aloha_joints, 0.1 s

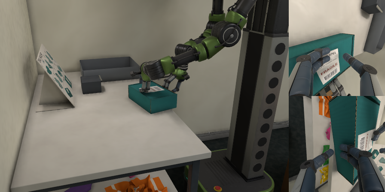R joints -30 -13 95 0 -80 17, 419 -54 847, 65 16 -75, 73 17 67, 15, tips 0 -17 145, 12 15 146, -12 15 146. L joints -7 23 48 80 -78 71, 574 -31 906, 3 -60 -80, -1 -80 60, 31, tips 0 24 145, 12 -25 147, -12 -24 147. Torso joints 778. Base. Camera 932 1227 1375, -26 -89 -38, -96 28 0
[-0.125, 0.400, 0.834, 1.400, -1.365, 1.232, 0.25, 0.000, 0.024, 0.145, 0.012, -0.025, 0.147, -0.012, -0.024, 0.147, -0.528, -0.228, 1.655, -0.003, -1.396, 0.296, 0.12, 0.000, -0.017, 0.145, 0.012, 0.015, 0.146, -0.012, 0.015, 0.146, 0.778, 0.000, 0.000, 0.000]

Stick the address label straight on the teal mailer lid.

[-0.119, 0.477, 0.689, 1.414, -1.359, 1.158, 0.33, 0.000, 0.024, 0.145, 0.012, -0.030, 0.148, -0.012, -0.038, 0.150, -0.504, -0.184, 1.617, -0.002, -1.406, 0.273, 0.13, 0.000, -0.017, 0.145, 0.012, 0.017, 0.147, -0.012, 0.017, 0.147, 0.778, 0.000, 0.000, 0.000]
